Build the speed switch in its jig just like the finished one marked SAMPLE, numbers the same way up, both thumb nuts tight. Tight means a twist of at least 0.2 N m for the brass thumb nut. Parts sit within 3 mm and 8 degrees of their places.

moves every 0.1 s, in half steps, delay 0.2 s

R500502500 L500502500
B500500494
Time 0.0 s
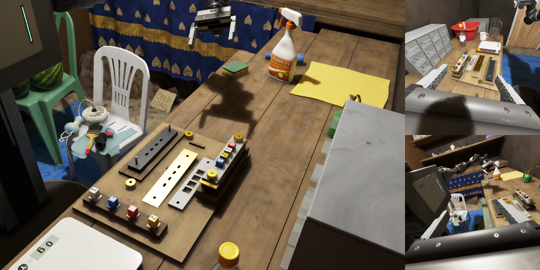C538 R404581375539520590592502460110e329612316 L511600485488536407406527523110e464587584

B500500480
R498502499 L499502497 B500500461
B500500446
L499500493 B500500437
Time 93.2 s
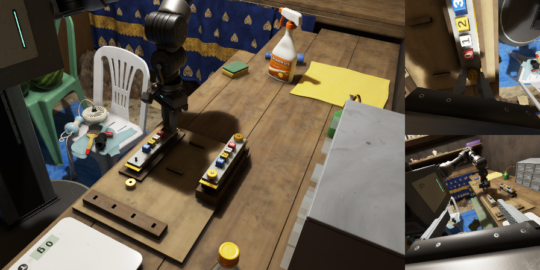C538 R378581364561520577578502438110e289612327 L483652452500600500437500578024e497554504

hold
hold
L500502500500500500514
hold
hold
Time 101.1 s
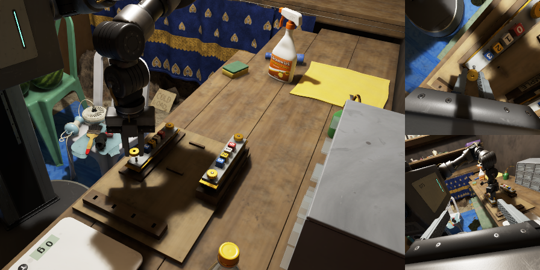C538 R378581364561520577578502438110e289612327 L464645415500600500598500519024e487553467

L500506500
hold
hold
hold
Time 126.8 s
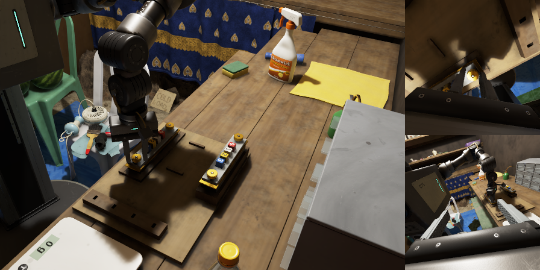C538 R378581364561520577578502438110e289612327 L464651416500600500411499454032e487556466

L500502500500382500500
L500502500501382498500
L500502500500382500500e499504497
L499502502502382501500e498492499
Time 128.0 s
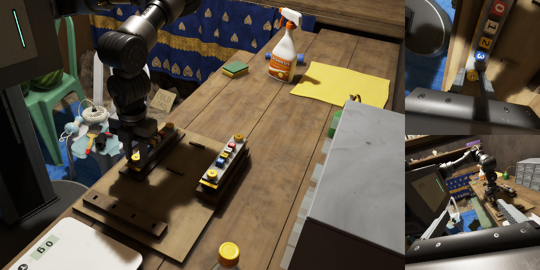C538 R378581364561520577578502438110e289612327 L464651416500600500598500481032e488559467

L500502500500444500500
L500504500500506500500
L500504500500564500500
L499504502500600500500e494482498
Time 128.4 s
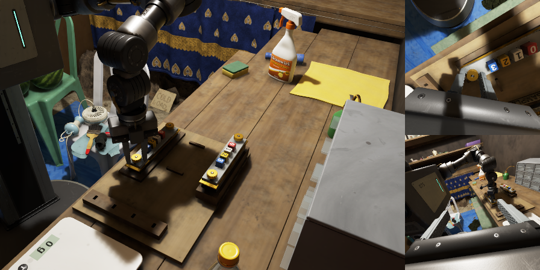C538 R378581364561520577578502438110e289612327 L464651416500600500594500535024e488559467

L499504502500616500500
L500504500500618500500
L500504500500618500500e492480494
L500504500500616500500
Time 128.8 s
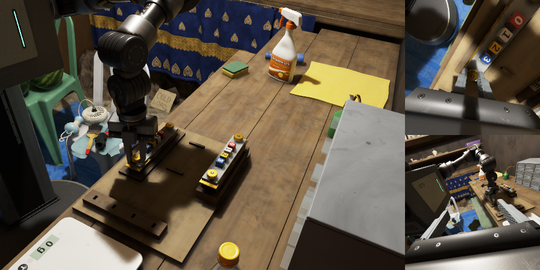C538 R378581363561520577578502438110e289612327 L464651416500600500595500469024e487556466

L500504500500618500500
L500502500500618500500e490480494
L500502500500618500500
L500502500500616500500
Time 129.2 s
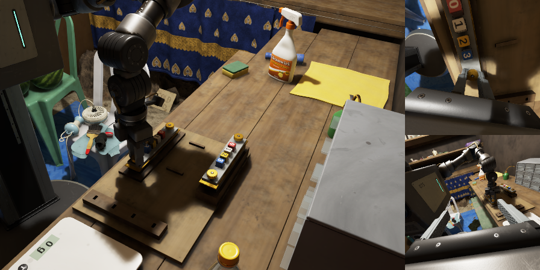C538 R378581364561520577578502438110e289612327 L464651416499600500541500409024e485552465

L500502500498618499500e490480494
L500502500498616499500
L500502500498616499500
L500502500498618499500
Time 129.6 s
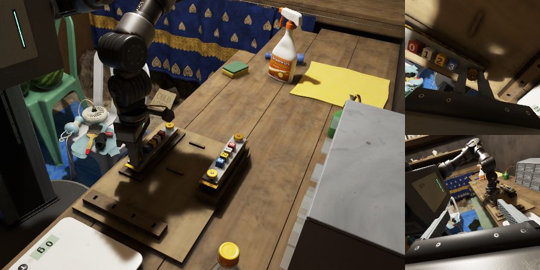C538 R378581364561520577578502438110e289612327 L464651416499600500461500408024e483548464

L500502500500620500500e498494499
L500502500500618500500
L500502500500616500500
L500502500498616499500e501502503
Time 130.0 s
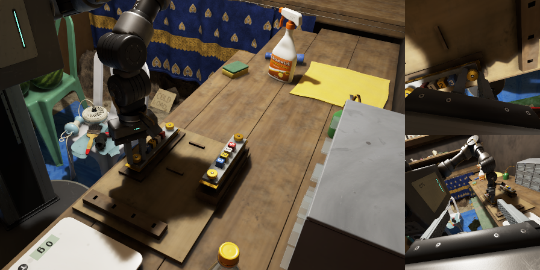C538 R378581364561520577578502438110e289611327 L464652416500600500406500467024e483546463

L500502500498616499500
L500502500500618500500
L500502500500618500500e500500500
L500502500500614500500
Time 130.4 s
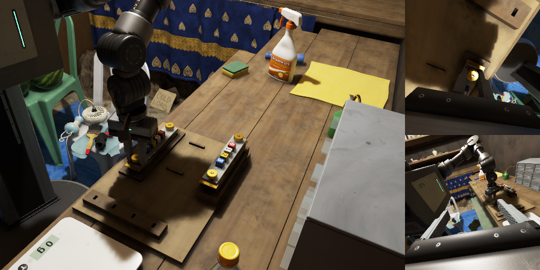C538 R378581364561520577578502438110e289612327 L464652416500600500411500546024e482546463

L500502500500588500500
L500502500500492500500
L500502500
hold
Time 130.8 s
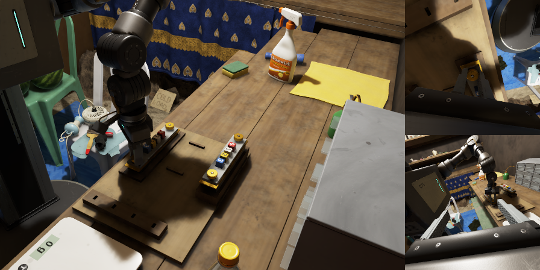C538 R378581364561520577578502438110e289612327 L464652416500600500458500591024e482546463

hold
hold
L499504502500512500500
L501504503500528500500
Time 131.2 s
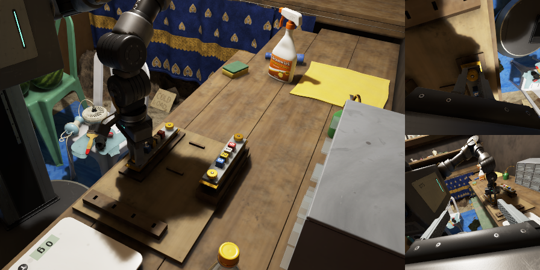C538 R378581364561520577578502438110e289612327 L464652416500600500442500581023e483547463

L501504503500538500500
L500504500500538500500
L500504500500530500500
L498504499500520500500
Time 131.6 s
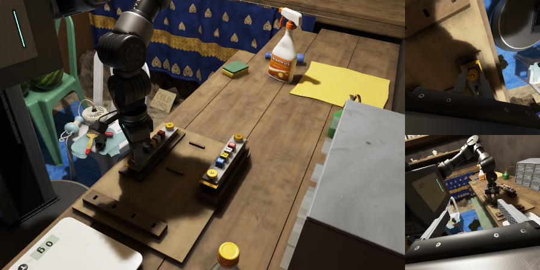C538 R378581364561520577578502438110e289612327 L464652416500600500460500592024e482546463

L500504500500514500500
L500504500500514500500e504506502
L500504500500514500500
L500504500500516500500
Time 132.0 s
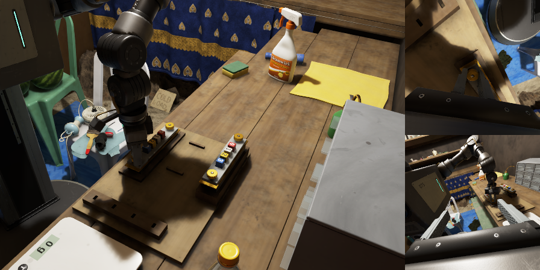C538 R378581364561520577578502438110e289612327 L464652416500600500471500596024e482546463

L500504500500524500500e503502503
L500502500500532500500
L500502500500536500500
L500502500500536500500
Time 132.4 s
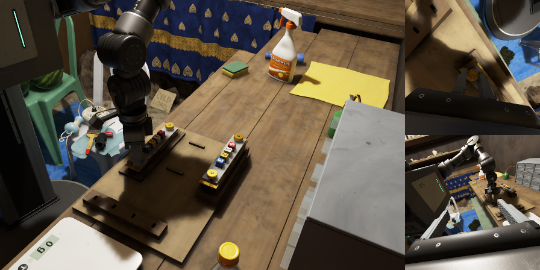C538 R378581364561520577578502438110e289612327 L464652416500600500487500599024e483547463

L499502502500524500500
hold
hold
hold
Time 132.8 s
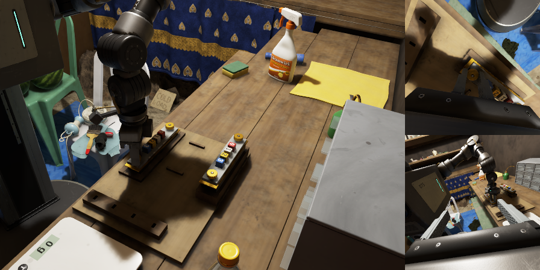C538 R378581363561520577578502438110e289612327 L464652416500600500503500600024e482546463

L497502501500502500513
hold
hold
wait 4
L500502500
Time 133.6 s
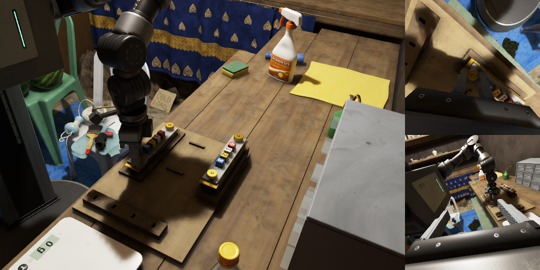C538 R378581364561520577578502438110e289612327 L464652416500600500504500600031e482546463

hold
hold
hold
hold
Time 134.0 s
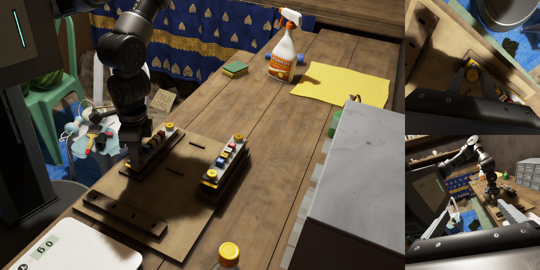C538 R378581364561520577578502438110e289612327 L464652416500600500504500600037e482546463

hold
hold
L500504500
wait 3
L499486502
L499466502500500500538
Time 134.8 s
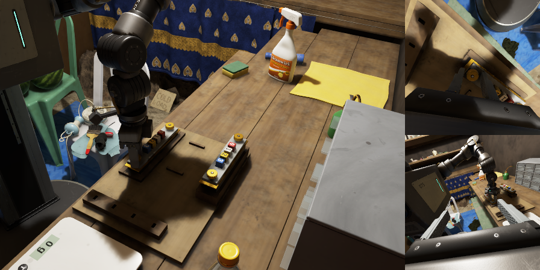C538 R378581364561520577578502438110e289612327 L464652416500600500504500600037e482546463

L499444502
L498430504
L494420510
L489422517
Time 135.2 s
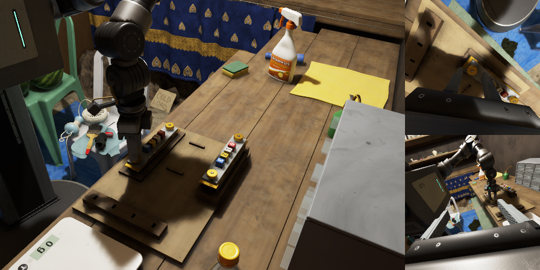C538 R378581364561520577578502438110e289612327 L464642416500600500504500600057e481539466

L487436521
L489456517
L494478510
hold
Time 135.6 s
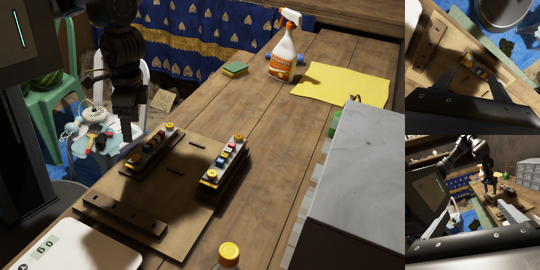C538 R378581364561520577578502438110e289612327 L462628420500600500504500600075e479530473

hold
hold
hold
hold
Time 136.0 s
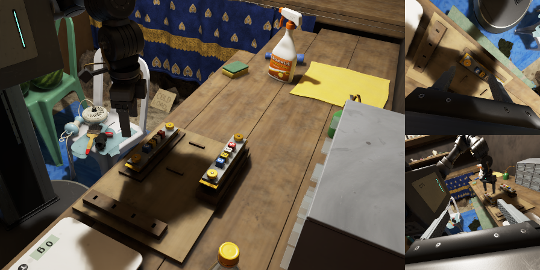C538 R378581364561520577578502438110e289612327 L461627420500600500504500600075e479529473

hold
hold
hold
hold
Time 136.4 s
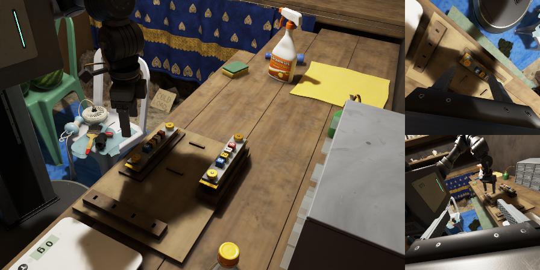C538 R378581364561520577578502438110e289612327 L461627420500600500504500600075e479529473

hold
hold
hold
hold
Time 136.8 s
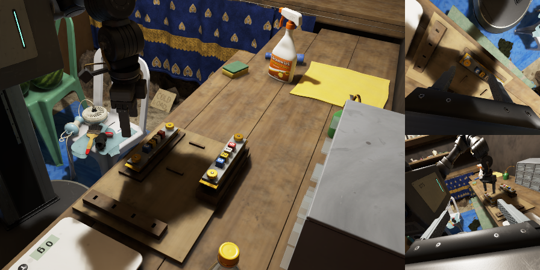C538 R378581364561520577578502438110e289612327 L461627420500600500504500600075e479529473

done
